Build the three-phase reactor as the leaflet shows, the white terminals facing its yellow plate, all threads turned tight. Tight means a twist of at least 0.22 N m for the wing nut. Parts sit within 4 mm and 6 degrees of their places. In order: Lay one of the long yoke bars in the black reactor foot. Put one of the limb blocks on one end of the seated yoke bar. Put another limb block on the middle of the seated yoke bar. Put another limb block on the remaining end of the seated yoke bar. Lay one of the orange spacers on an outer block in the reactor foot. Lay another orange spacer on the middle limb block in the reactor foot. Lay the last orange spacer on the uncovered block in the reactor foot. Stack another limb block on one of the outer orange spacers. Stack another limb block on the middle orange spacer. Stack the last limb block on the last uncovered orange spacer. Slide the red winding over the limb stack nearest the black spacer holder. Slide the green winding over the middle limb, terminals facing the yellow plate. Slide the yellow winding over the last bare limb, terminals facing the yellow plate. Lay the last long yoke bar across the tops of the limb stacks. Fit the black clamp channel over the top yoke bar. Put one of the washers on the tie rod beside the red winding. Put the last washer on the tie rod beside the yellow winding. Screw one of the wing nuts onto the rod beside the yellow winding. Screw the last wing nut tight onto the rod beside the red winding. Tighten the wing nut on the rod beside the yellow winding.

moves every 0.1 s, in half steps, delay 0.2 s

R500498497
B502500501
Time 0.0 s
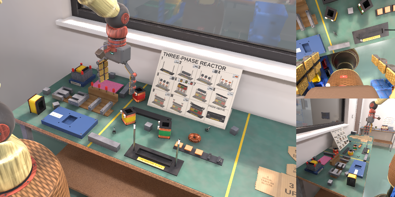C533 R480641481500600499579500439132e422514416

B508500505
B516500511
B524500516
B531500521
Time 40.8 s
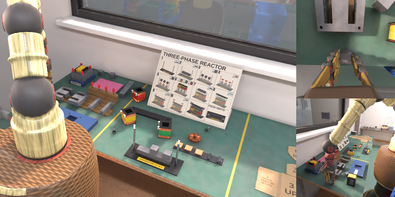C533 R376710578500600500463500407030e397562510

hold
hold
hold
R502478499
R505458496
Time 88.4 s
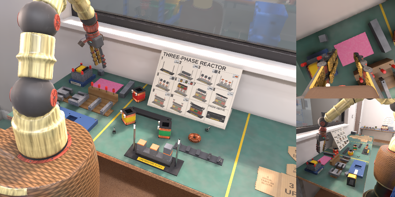C533 R446681611516597516571500430047e429555511

R475552571505480496500
R494574548504486499500
R507570525503490500500
R509546511
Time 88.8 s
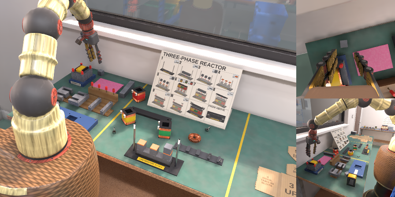C533 R437687630515597520581500442048e425570522

R506518501
R502502496
hold
hold
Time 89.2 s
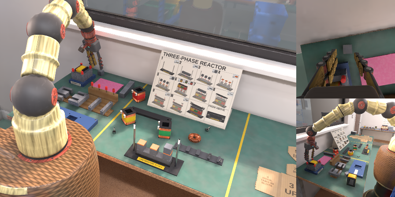C533 R438698634514597521584500445048e425579526

hold
hold
Re500506510
hold
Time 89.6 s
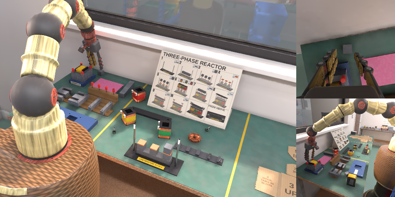C533 R438698634514597521584500445048e425579526

R504502499
R510510503502498499500
R515526506500496500497
R517540509
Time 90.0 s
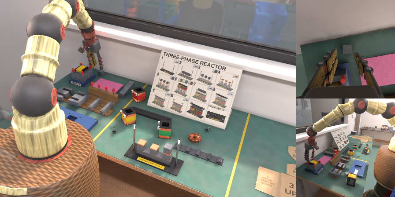C533 R438699634514597522584500445048e426579527

R516544508500498500488
R509534505
R504516502
R500504497
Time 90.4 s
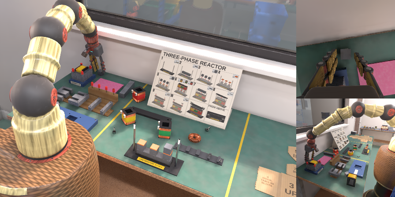C533 R441707636513597521585500447048e427586530

R500496497
hold
R500496497500500500464
hold
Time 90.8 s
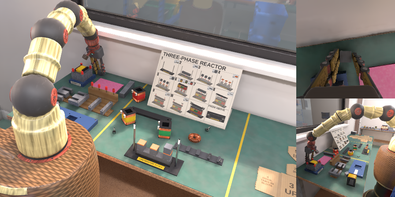C533 R442710637513597522585500447036e428588530

hold
hold
hold
hold
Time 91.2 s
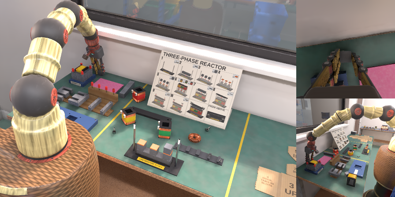C533 R442710637514597522585500447030e428589530

hold
hold
hold
hold
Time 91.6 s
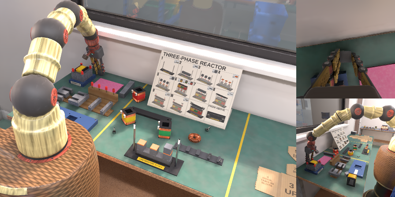C533 R442710637514597522585500447029e428589530

R503494495
hold
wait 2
R499478493
R496458488501502502500
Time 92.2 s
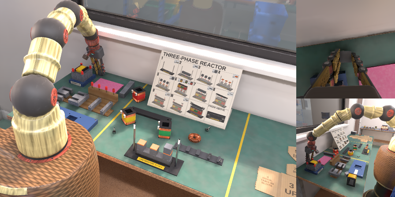C533 R442710636513597522585500447029e428588530

R491424482501508502500
R489402473498514501500
R492390461498518501500
R502398445497520502500
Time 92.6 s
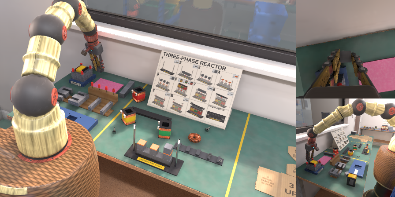C533 R441700634514597522583501444029e427581528

R521426423495522504500
R537454405495526504500
R547480394497526502500
R551492394497526502500
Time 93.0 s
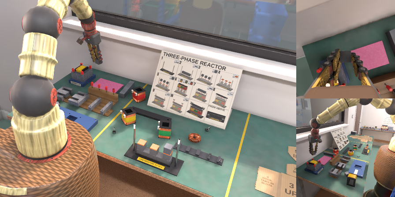C533 R442683622515597518574502433029e427563519

R553500392497524502500
R553502392497524502500
R553500392496524501500
R553500392496524501500
